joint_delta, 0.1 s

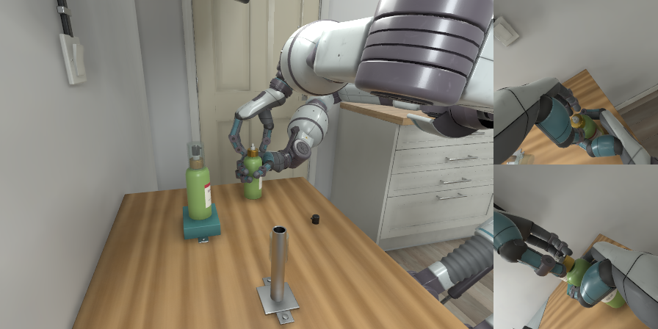R joints 127 77 -122 127 -61 -29 -134, 682 -197 87, 34 94 -5, 94 -34 -4, 6, tips 21 44 151, 30 75 152, 6 66 152. L joints 139 6 -93 102 67 -92 101, 674 -232 156, -1 -2 -100, -100 -9 1, 40, tips 21 -28 153, 34 -88 155, 9 -88 155. Torso joints 284. Camera 818 545 390, -15 -93 -34, -99 16 -1

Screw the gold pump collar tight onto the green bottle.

R498499500499496498505494t501522492i499488496m500495499 L539421459412604378741496t500498500i500505500m500503500
